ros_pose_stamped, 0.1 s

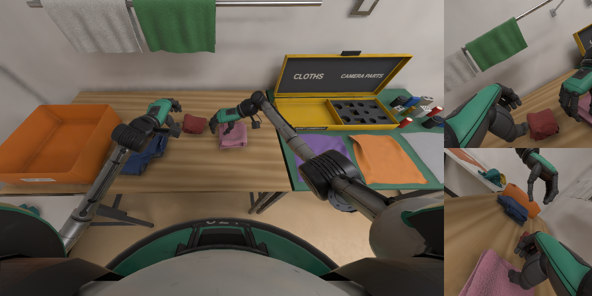R 522 10 41, -1 27 -96, 0 96 27, 35, tips 15 22 124, 21 72 125, 4 72 125, -12 72 122, -28 73 109. L 491 165 169, 49 -20 -85, -87 1 -50, 37, tips 15 -21 124, 21 -73 125, 4 -73 125, -13 -73 122, -27 -75 110. Base. Head 0 54. Camera 93 0 570, 54 0 -84, 0 -100 0
right_pose: {position: {x: 0.5224, y: 0.0101, z: 0.0407}, orientation: {x: 0.002, y: -0.991, z: -0.135, w: 0.005}}
right_gripper: {position: 0.0349}
right_thumb: {thumb_x: 0.0151, thumb_y: 0.0220, thumb_z: 0.1242}
right_index: {index_x: 0.0212, index_y: 0.0720, index_z: 0.1250}
right_middle: {middle_x: 0.0040, middle_y: 0.0719, middle_z: 0.1255}
right_ring: {ring_x: -0.0123, ring_y: 0.0717, ring_z: 0.1217}
right_little: {little_x: -0.0277, little_y: 0.0735, little_z: 0.1092}
left_pose: {position: {x: 0.4915, y: 0.1646, z: 0.1691}, orientation: {x: -0.658, y: 0.702, z: -0.249, w: 0.113}}
left_gripper: {position: 0.0371}
left_thumb: {thumb_x: 0.0151, thumb_y: -0.0206, thumb_z: 0.1243}
left_index: {index_x: 0.0209, index_y: -0.0727, index_z: 0.1251}
left_middle: {middle_x: 0.0039, middle_y: -0.0725, middle_z: 0.1251}
left_ring: {ring_x: -0.0126, ring_y: -0.0728, ring_z: 0.1218}
left_little: {little_x: -0.0271, little_y: -0.0746, little_z: 0.1096}
base: {forward: 0.0000, left: 0.0000, turn_left: 0.000}
head: {pan: -0.001, tilt: 0.948}

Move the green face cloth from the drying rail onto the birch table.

right_pose: {position: {x: 0.5227, y: 0.0184, z: 0.0409}, orientation: {x: 0.003, y: -0.985, z: -0.170, w: 0.004}}
right_gripper: {position: 0.0348}
right_thumb: {thumb_x: 0.0150, thumb_y: 0.0218, thumb_z: 0.1242}
right_index: {index_x: 0.0213, index_y: 0.0725, index_z: 0.1250}
right_middle: {middle_x: 0.0042, middle_y: 0.0720, middle_z: 0.1247}
right_ring: {ring_x: -0.0126, ring_y: 0.0717, ring_z: 0.1219}
right_little: {little_x: -0.0280, little_y: 0.0738, little_z: 0.1091}
left_pose: {position: {x: 0.4915, y: 0.1646, z: 0.1690}, orientation: {x: -0.658, y: 0.702, z: -0.249, w: 0.113}}
left_gripper: {position: 0.0369}
left_thumb: {thumb_x: 0.0149, thumb_y: -0.0208, thumb_z: 0.1239}
left_middle: {middle_x: 0.0039, middle_y: -0.0724, middle_z: 0.1251}
left_little: {little_x: -0.0271, little_y: -0.0748, little_z: 0.1096}
base: {forward: 0.0001, left: 0.0001, turn_left: 0.000}
